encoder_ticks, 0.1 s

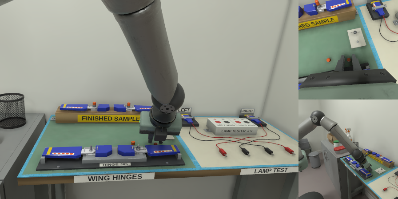R joints 45 54 1 86 -115 -22 -94, 595 -429 25, 59 -8 -81, -14 -99 0, 22. Torso joints 514. Base. Camera -27 -258 356, 93 -21 -30, -19 -98 9
2560,2664,2064,3024,734,1800,977,22,514,0,0,2048

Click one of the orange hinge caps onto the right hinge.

2564,2670,2069,3023,740,1806,968,22,514,0,0,2048
